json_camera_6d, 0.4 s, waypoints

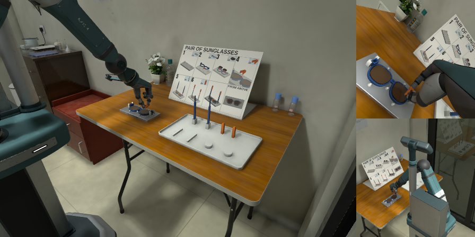R -145 -65 908, 10 89 45, 62 -41 67, 4, tips 15 32 124, 16 60 125, 7 44 65. Base. Camera 433, -2 -88 -48
{"arm": {"position": [-0.145, -0.065, 0.908], "rotation": [-0.779, -0.208, 0.592, 0.619, -0.410, 0.670], "gripper": 0.004, "thumb": [0.015, 0.032, 0.124], "index": [0.016, 0.060, 0.125], "middle": [0.007, 0.044, 0.065]}, "base": [0.000, 0.000, 0.000]}

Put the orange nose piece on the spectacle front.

{"arm": {"position": [-0.145, -0.065, 0.908], "rotation": [-0.778, -0.208, 0.592, 0.619, -0.409, 0.670], "gripper": 0.000, "thumb": [0.016, 0.038, 0.123], "index": [0.017, 0.054, 0.123], "middle": [0.007, 0.044, 0.066]}, "base": [-0.070, 0.000, -0.001]}
